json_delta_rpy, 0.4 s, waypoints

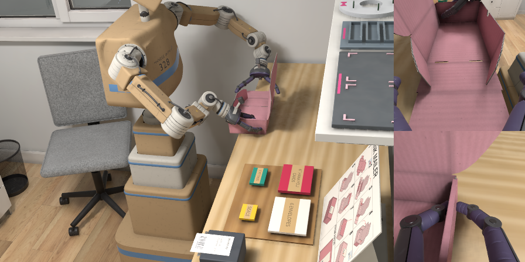R 492 -120 32, 84 8 -53, 9 -100 0, 1, tips 0 -17 144, 0 1 145. L 431 171 35, 3 -90 -43, -100 -4 0, 126, tips 0 94 133, 0 -93 134. Base. Camera 845 -1853 1140, -29 80 -53, 96 27 -11

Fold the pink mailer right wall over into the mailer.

{"right": {"position": {"x": -0.2, "y": 0.5, "z": -8.0}, "rotation": {"roll": -0.2, "pitch": 0.1, "yaw": 0.0}, "grip": 0.00, "thumb": {"thumb_x": 0.0, "thumb_y": 6.9, "thumb_z": -1.9}, "index": {"index_x": 0.0, "index_y": -12.0, "index_z": -5.9}}, "left": {"position": {"x": -0.1, "y": -1.7, "z": 0.5}, "rotation": {"roll": 0.7, "pitch": 0.0, "yaw": -0.1}, "thumb": {"thumb_x": 0.0, "thumb_y": -13.5, "thumb_z": 10.2}, "index": {"index_x": 0.0, "index_y": 10.8, "index_z": 7.0}}}
